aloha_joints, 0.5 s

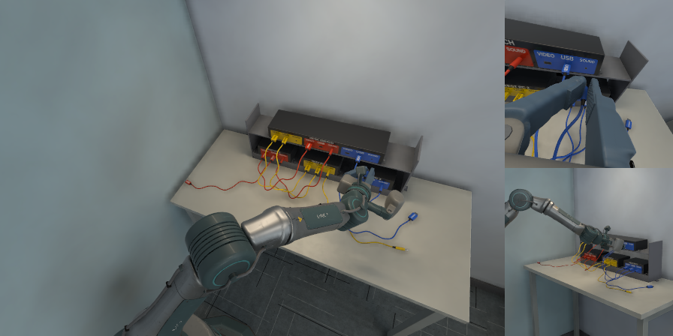R joints 39 40 86 -70 -29 -119, 744 -425 202, 92 -15 -37, -19 -98 -9, 7. Torso joints 26. Base. Camera 125 -372 945, 54 34 -77, 38 -91 -13
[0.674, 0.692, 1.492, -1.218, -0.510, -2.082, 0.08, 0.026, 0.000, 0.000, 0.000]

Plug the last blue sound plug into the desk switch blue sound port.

[0.684, 0.774, 1.394, -1.213, -0.617, -2.153, 0.00, 0.026, 0.000, 0.000, 0.000]
